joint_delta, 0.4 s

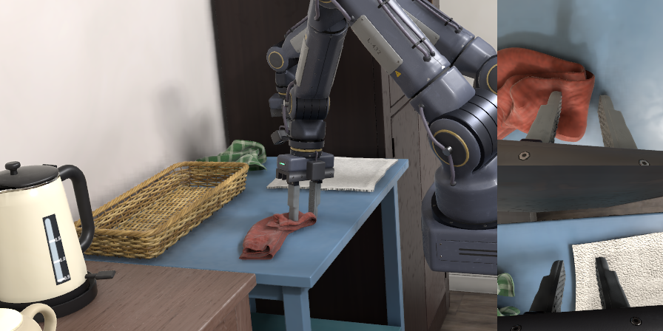R joints -12 53 -40 69 2 60 74, 574 -346 840, -4 -15 -99, -100 -2 4, 31. L joints -25 43 -2 111 -41 39 24, 417 76 796, 9 11 -99, -56 -82 -14, 37. Torso joints 450. Base. Camera -159 1558 1337, 41 -88 -26, -91 -39 -10

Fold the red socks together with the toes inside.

R500500500499500501500500 L514500497495498499485473 B500500500
